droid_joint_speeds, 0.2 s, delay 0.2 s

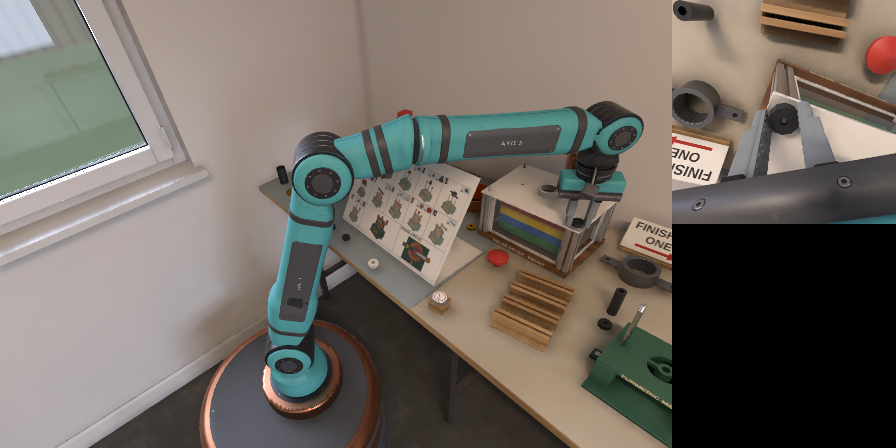R joints 29 15 81 0 85 -69, 710 -366 172, 0 1 -100, -63 77 1, 25. Base. Camera -32 -697 754, 33 73 -60, 85 -51 -15

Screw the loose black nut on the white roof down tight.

[0.00, 0.00, 0.00, -0.02, 0.00, 1.96, 0.83, 0.000, 0.000, 0.00]
